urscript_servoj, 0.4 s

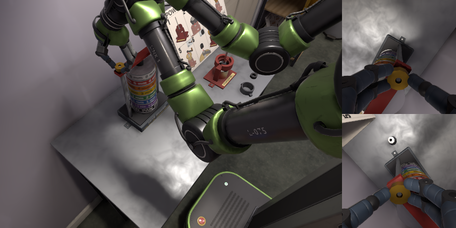R joints -27 26 98 -33 -99 -135, 592 -31 310, -1 1 -100, -85 52 1, 18, tips 0 -19 143, 12 15 145, -12 17 145. L joints -15 21 107 -24 -95 -150, 592 132 310, -1 0 -100, 91 42 -1, 18, tips 0 19 143, 12 -16 145, -12 -16 145. Torso joints 800. Base. Camera 170 432 785, 34 -45 -82, -78 -62 2
servoj([-0.4629, 0.4577, 1.7188, -0.5743, -1.7331, -2.3545]) # right
rq_move(218) # right
set_thumb([0.000, -0.019, 0.143]) # right
set_index([0.012, 0.015, 0.145]) # right
set_middle([-0.012, 0.017, 0.145]) # right
servoj([-0.2602, 0.3652, 1.8672, -0.4260, -1.6620, -2.6105]) # left
rq_move(218) # left
set_thumb([0.000, 0.019, 0.143]) # left
set_index([0.012, -0.016, 0.145]) # left
set_middle([-0.012, -0.016, 0.145]) # left
set_torso([0.800])
set_base([0.000, 0.000, 0.0000])

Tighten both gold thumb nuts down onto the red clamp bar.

servoj([-0.4655, 0.4512, 1.7279, -0.5653, -1.7048, -2.3921]) # right
rq_move(214) # right
set_thumb([0.000, -0.020, 0.143]) # right
set_index([0.012, 0.016, 0.145]) # right
set_middle([-0.012, 0.018, 0.145]) # right
servoj([-0.2669, 0.3662, 1.8651, -0.4621, -1.6720, -2.5545]) # left
rq_move(212) # left
set_thumb([0.000, 0.021, 0.143]) # left
set_index([0.012, -0.018, 0.145]) # left
set_middle([-0.012, -0.019, 0.146]) # left
set_base([0.000, 0.000, -0.0005])
